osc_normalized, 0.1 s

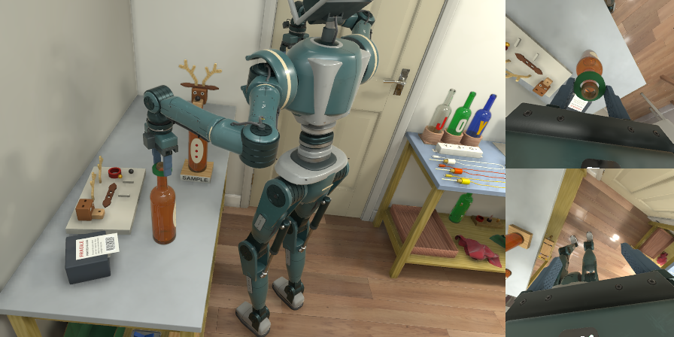R 326 -200 408, 0 0 -100, 0 -100 0, 110. L 112 530 292, -1 0 -100, -100 6 1, 55. Base. Camera -658 946 926, 57 -58 -58, -65 -75 11

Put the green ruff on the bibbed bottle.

[0.000, 0.000, 0.000, 0.000, 0.000, 0.000, -1.00, 0.001, 0.003, -0.090, 0.000, 0.000, 0.000, 0.08, 0.000, 0.000, 0.000]
